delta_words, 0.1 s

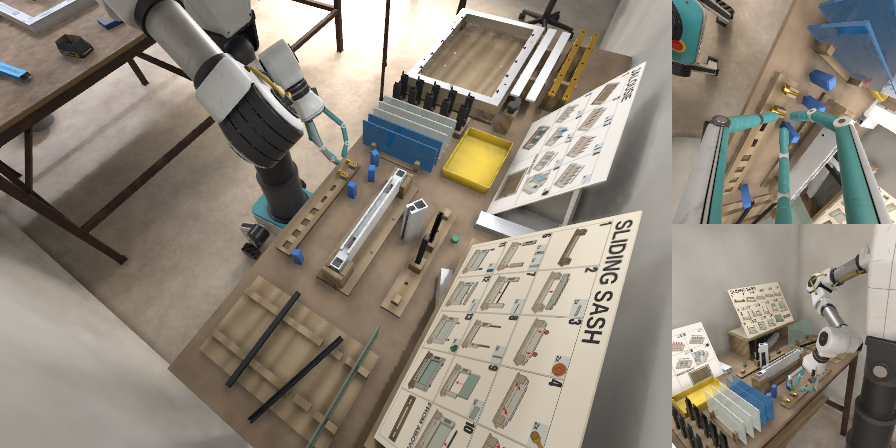R -44 708 639, 41 87 -28, 71 -50 -49, 21, tips 0 -17 199, 15 8 199, -14 8 199. Base. Camera 1590, -6 86 51, 100 7 0

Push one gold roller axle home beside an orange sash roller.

R right 1 up 1 near 3 open 1i499500500m500500500 B499501500
